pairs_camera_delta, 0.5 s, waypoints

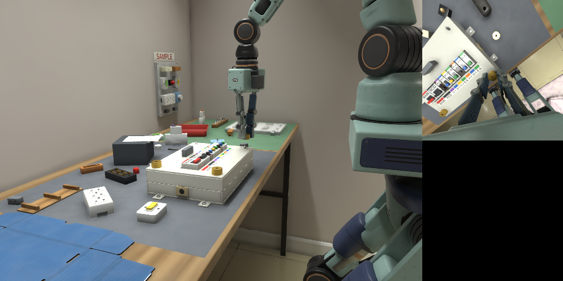R 104 -27 936, 1 97 23, 74 -16 65, 23. Base. Camera 1093, -2 -97 -23

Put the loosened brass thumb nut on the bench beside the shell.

position x=+11 y=-12 z=+29 rotation rx=+0.8 ry=+57.0 rz=+13.5 grip=-11 | base forward=+0 left=+0 turn_left=+0.0
